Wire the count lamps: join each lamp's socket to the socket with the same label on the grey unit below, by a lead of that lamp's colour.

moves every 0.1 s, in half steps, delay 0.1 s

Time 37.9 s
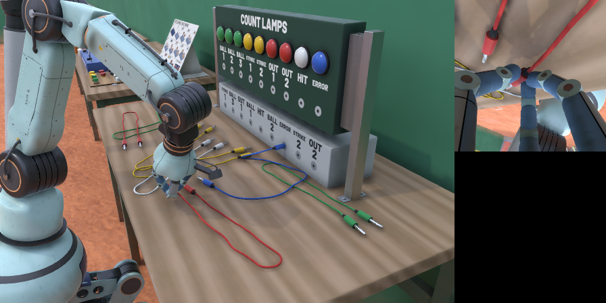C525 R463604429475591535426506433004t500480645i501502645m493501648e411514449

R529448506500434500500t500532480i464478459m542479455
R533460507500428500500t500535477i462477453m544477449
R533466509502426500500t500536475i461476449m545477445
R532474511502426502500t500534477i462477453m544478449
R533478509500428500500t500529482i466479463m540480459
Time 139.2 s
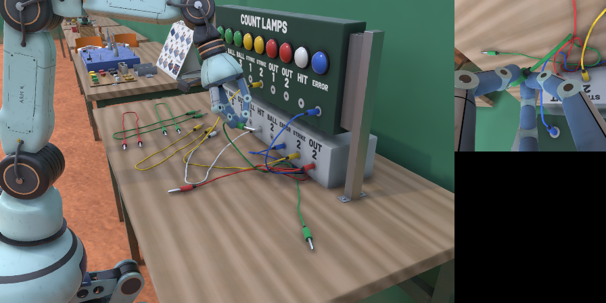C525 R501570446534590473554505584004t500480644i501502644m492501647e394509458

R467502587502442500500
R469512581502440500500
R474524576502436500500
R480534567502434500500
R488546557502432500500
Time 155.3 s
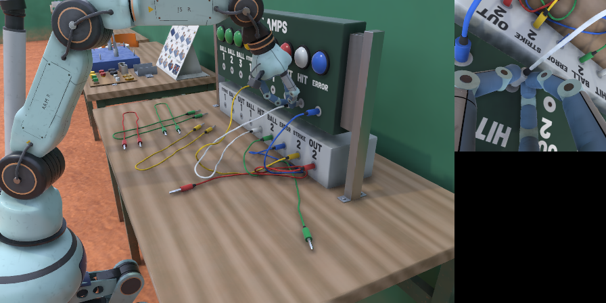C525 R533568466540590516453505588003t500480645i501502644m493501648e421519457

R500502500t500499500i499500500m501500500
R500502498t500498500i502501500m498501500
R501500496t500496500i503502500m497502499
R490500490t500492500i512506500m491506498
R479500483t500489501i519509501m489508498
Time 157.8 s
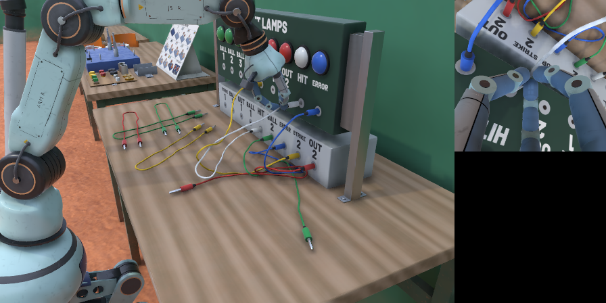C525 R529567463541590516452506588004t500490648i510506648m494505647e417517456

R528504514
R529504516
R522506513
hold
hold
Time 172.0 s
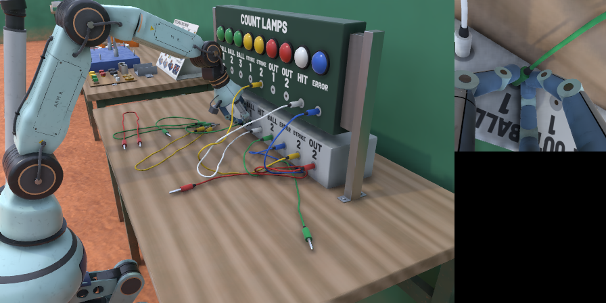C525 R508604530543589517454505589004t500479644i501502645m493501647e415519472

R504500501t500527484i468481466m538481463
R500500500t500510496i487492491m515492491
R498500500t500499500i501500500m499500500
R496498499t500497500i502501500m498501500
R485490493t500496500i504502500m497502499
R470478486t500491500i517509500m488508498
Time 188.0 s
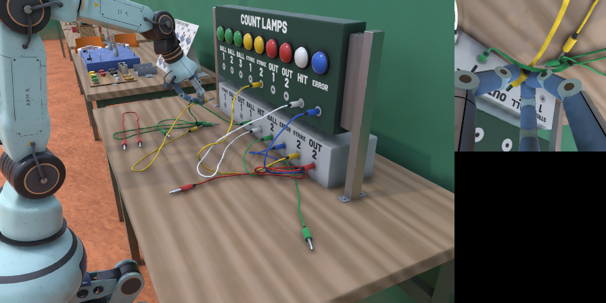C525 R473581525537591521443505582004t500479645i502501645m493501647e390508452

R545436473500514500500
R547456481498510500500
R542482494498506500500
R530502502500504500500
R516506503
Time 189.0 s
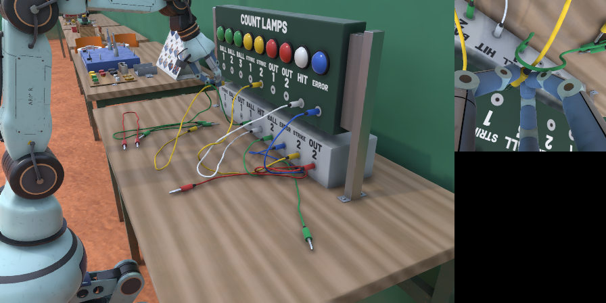C525 R487568519539591516452505588004t500479645i501501644m493501647e394509456

R514498509498500502500
R529496516497500505500
R540496523497498505500
R542496523499498504500
R539498520500500502500
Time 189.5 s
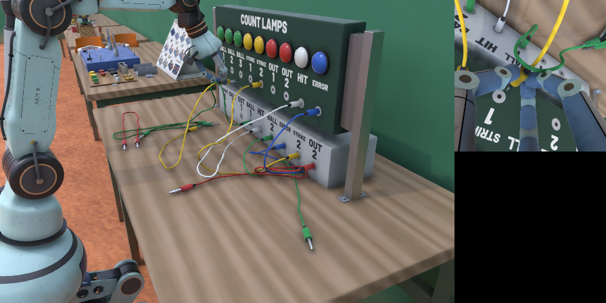C525 R492567522537592515451505587004t500479645i501502645m492501647e400511461

R533502517
R525504516
R520504512
R517502508
R513500505
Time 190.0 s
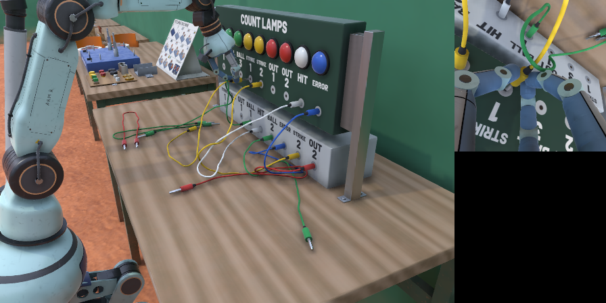C525 R501568527536592514451505587004t500479645i501502645m492501647e408515467

R507498504
hold
hold
hold
hold
R507500504
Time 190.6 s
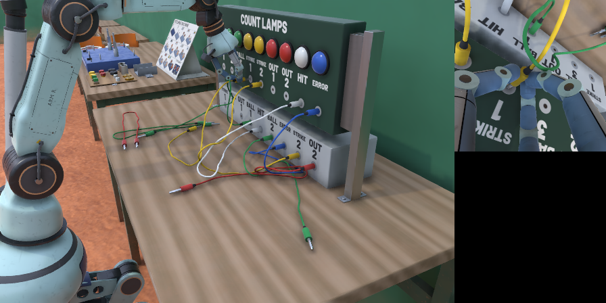C525 R502567528536592515451505587004t500479645i501502645m492501647e410516468

R513500505
R515500507t500527484i468481467m539481462
R515500507t500530481i465479460m541479455
Rt500533478i462478454m543478449
Rt500535476i461477451m544478446
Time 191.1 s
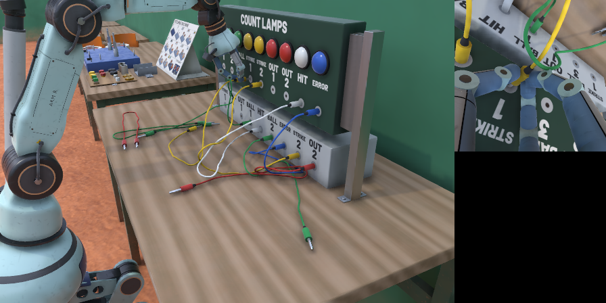C525 R504567528535592514451505587004t500479645i502501645m493501647e412517469

hold
hold
hold
hold
hold
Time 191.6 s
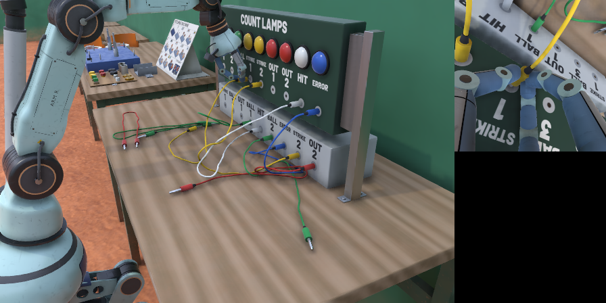C525 R505567529535592514451505587003t500480644i501502645m493501647e412517470

R504498501t500522488i473484474m532484472
R502500500t500504499i494497497m507497497
R502500498t500498500i501501500m499501500
R501500496t500497500i503501500m497501500
R493502492t500493500i509505500m492505499
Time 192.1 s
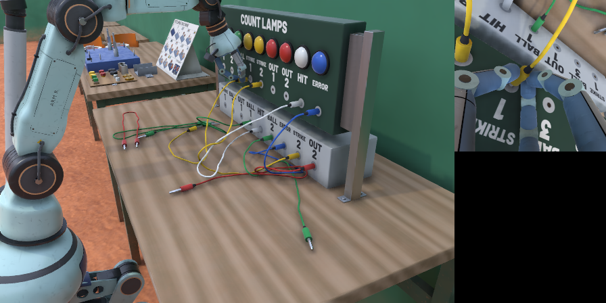C525 R505567528536592515451505587007t500478645i503503646m491502648e412517469

R482502488t500490501i517508501m489508499
R478502487t500493502i519509501m490508499
R480500490t500500501i512506501m494506499
Rt500505501i505502501
Rt500508500
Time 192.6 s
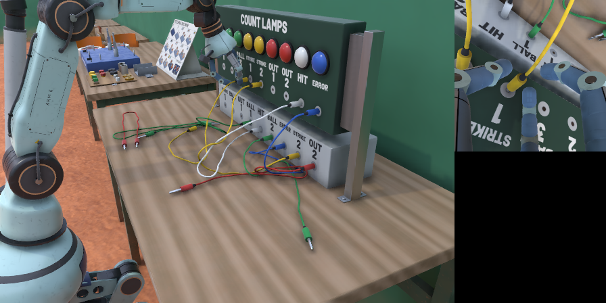C525 R501568526536592515451505587035t500469646i520512646m480510647e408514466

R500500500t500505500
Ri499500500
Rt500505500i495497500m504498500
R496500497
R495500497t500505500i495497500m504498500
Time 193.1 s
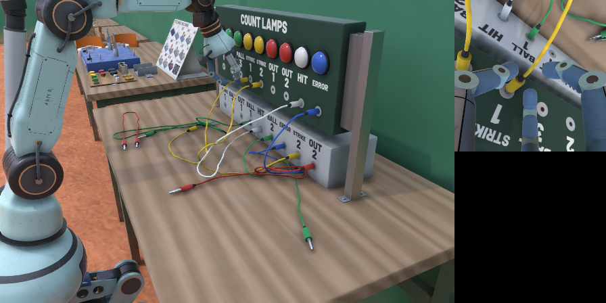C525 R500568526536592515451505587030t500477646i520512647m480511646e407514466

Rt500505500i495497500m504498500
R498500500t500505500i495497500m504498500
Rt500505500i495497500m504498500
Rt500505500i495497499m504497500
Rt500505500i495497499m504497500
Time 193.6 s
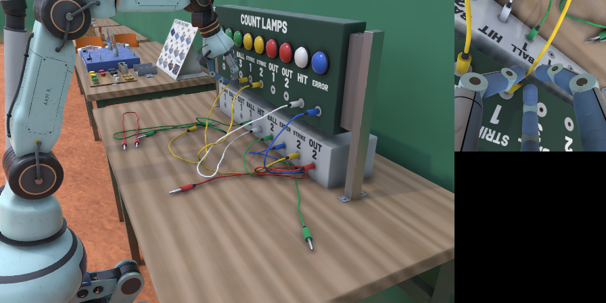C525 R499568525536592515451505587014t500485647i513507647m486508647e407514465

Rt500505500i495497500m504497500
R502500500t500506500i496498500m505498500
R505500503t500506500i495497500m505498500
R513502507t500507499i494496499m505498500
R518502510t500502499i493496499m505497500
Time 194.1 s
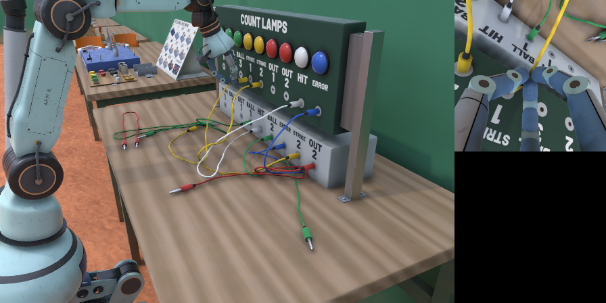C525 R500567525536592515451505587004t500490648i509505648m492505647e407514466

R526502514t500510495i488493493m508495495
R531504517t500511495m507494495
R531506517
R535506520
R531508519
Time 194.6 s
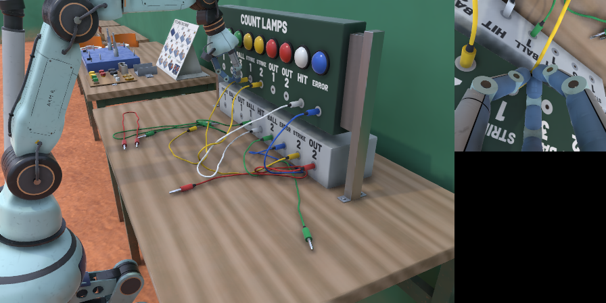C525 R503567526535593514451505587002t500491648i511505650m500506645e411516469

hold
hold
hold
R509510508t500510496m503495498
R501510506t500504497i491496494m497498499
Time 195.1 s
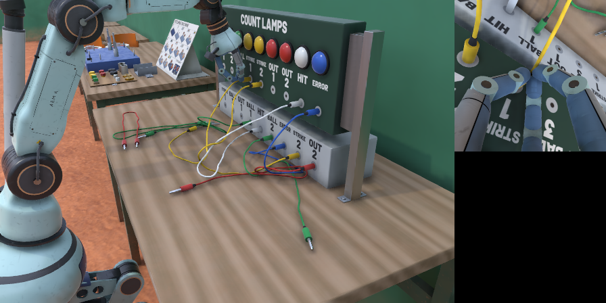C525 R505567527535593514452505587002t500491648i511505649m499506645e413517470

R497508504t500493499i502502497m488503501
R493506503t500486498i509506497m482506501
R482496496t500486499i511507498m482507502
R468482487t500489499
R445474488500504500500t500496500i505503501
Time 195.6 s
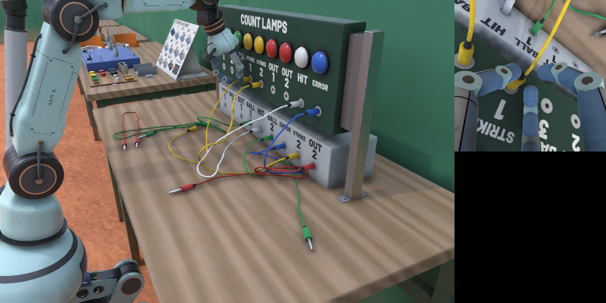C525 R502566527536592515451505587026t500478646i518510646m483511646e410515468

R429480497500508500500m498501500
R425502515500514498500t500501500
R428522534500522498500t500501500
R433536545500524498500
R439544548500524498500
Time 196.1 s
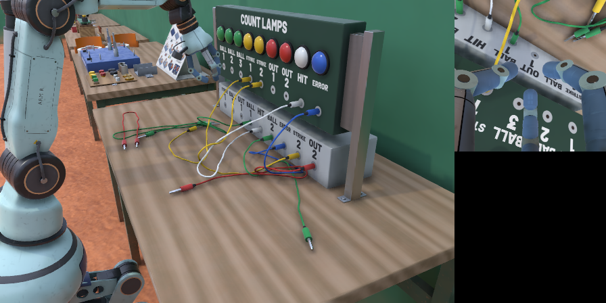C525 R483566530539592510463505593032t500476646i521512647m479512646e399511461

R441548549500524498500
R445552550500522498500
R453558549500522498500
R465566548502524498500
R491580541502518500500
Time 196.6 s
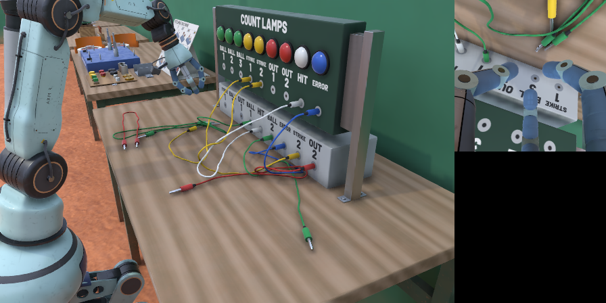C525 R468581543543591501485506599032t500476646i521512647m479512646e401512466

R513590533500510500500
R526582524
R529570518
R524548511
R517534506
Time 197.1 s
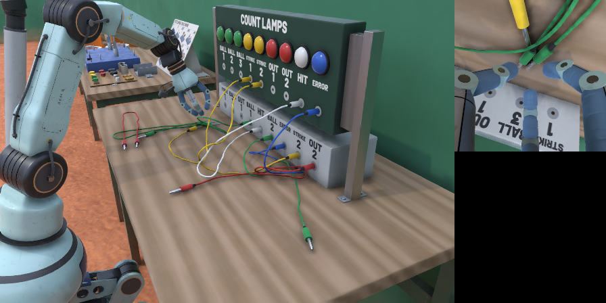C525 R473602551542591498492506599032t500476646i521512647m479512646e407518479

R507518504
hold
R500498500
hold
Rt500488500i492495499m507495500
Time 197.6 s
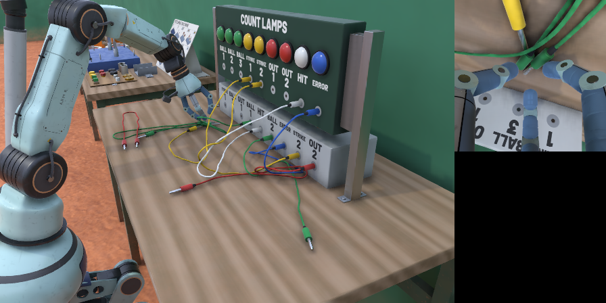C525 R474605552543590499492506599032t500476646i521512647m479512646e409519481

Ri491494499
hold
Ri496498500
hold
Rm501500500
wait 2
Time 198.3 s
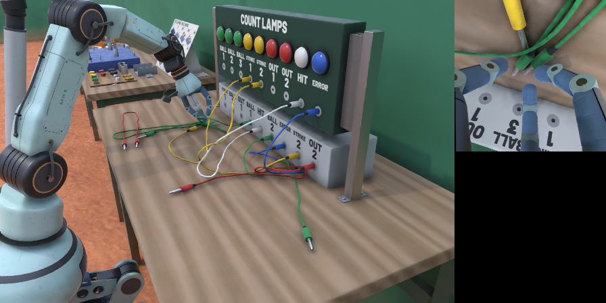C525 R474605552543590499492506599027t500464646i512507647m487508646e409519481

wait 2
R495498505500502500500
R488498510500506500500
R481498514500508500500
R478500516500510500500
R483502515500508500500
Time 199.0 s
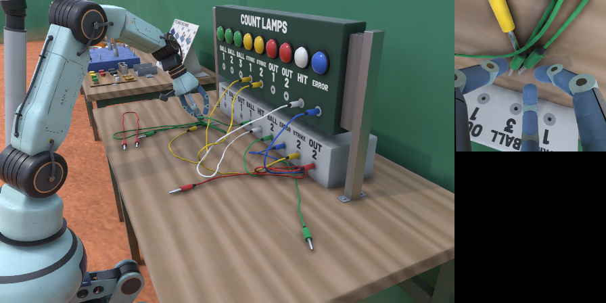C525 R471605554542590497496505600027t500464646i512507647m487508646e409520482

R490504510500506500500
R495502505
hold
hold
hold
R526504493500496500500
